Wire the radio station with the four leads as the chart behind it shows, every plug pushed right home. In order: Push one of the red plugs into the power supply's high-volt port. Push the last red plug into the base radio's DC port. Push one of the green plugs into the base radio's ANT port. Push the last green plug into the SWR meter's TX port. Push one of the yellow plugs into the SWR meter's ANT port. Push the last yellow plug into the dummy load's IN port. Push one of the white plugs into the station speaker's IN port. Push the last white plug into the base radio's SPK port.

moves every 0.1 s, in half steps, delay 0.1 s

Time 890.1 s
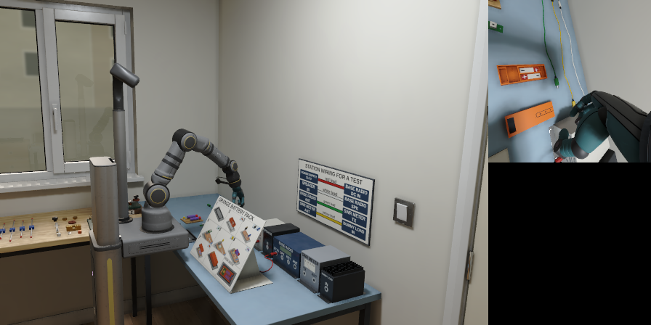C510 R496648740495591458562535570015t514520591i514560592m506536562e437555689

R495558618527530468500
R495560618527530468500
R499564612525530468500
R515578589520532472500e483568609
R535594561516532477500e496582600
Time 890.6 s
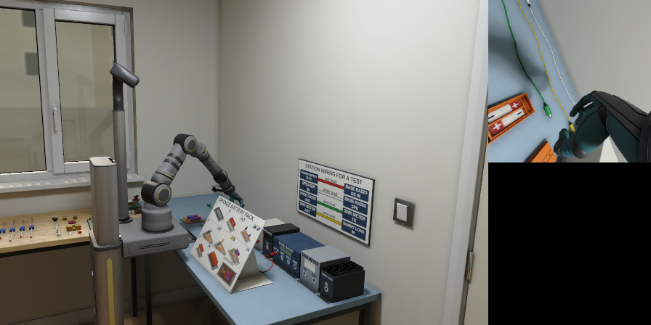C510 R496660763508596473580510559015t514520591i514560592m506536562e435562707

R550598524509528485500e512584579
R556592498505522492500
R543564489502514496500
hold
hold
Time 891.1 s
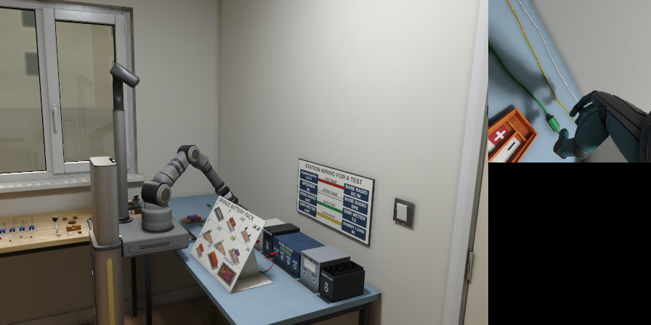C510 R504677768511597477589501546015t514520591i514560592m506536562e437576722

hold
R504500496
hold
R504502498t500502500i500498500
R508520503500492500500t500503499i500497499
R513540507500484500500t500501500i500498500
